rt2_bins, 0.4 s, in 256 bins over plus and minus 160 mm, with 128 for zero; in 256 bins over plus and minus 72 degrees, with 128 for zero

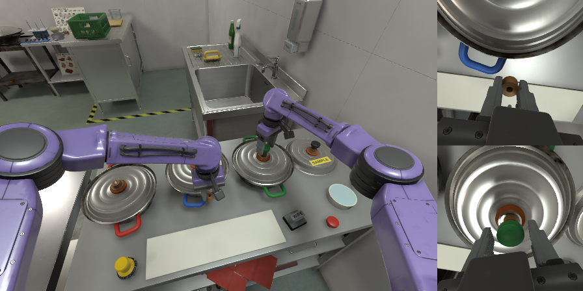R 658 -211 154, 0 0 -100, 59 -81 0, 54. L 474 15 117, 0 0 -100, 16 -99 0, 24. Base. Camera 132 -3 683, 72 -3 -70, -4 -100 0

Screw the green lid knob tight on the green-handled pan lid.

0 128 128 128 128 128 213 108 197 150 155 128 128 128 255 128 128 128
